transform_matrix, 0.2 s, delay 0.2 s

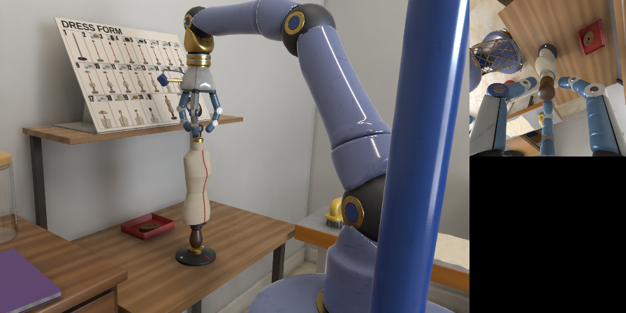R 588 -7 354, 0 0 -100, 75 -66 0, 42, tips 0 -29 147, 25 14 146, -26 15 146. Base. Camera -236 502 492, 78 -59 -21, -60 -80 4
matrix: 0.660 0.751 -0.001 0.588 0.751 -0.660 0.004 -0.007 0.002 -0.003 -1.000 0.354; gripper: 0.042; thumb: 0.000 -0.029 0.147; index: 0.025 0.014 0.146; middle: -0.026 0.015 0.146
base: 0.000 0.000 0.000

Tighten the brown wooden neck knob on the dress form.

matrix: -0.203 0.979 -0.002 0.587 0.979 0.203 0.006 -0.007 0.006 -0.001 -1.000 0.356; gripper: 0.043; index: 0.025 0.015 0.146; middle: -0.025 0.015 0.146
